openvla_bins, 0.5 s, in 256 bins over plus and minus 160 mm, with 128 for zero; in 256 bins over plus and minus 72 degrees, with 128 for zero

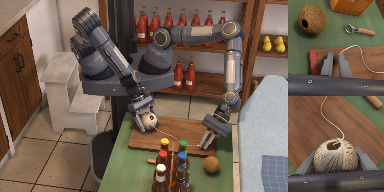R 25 127 1671, 40 91 13, -73 40 -56, 79. L 245 203 1563, -54 84 -7, -84 -53 13, 12. Base. Camera 1884, 0 -82 -57

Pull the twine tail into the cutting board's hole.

128 128 128 128 128 128 240 128 128 128 128 128 128 32 128 128 128
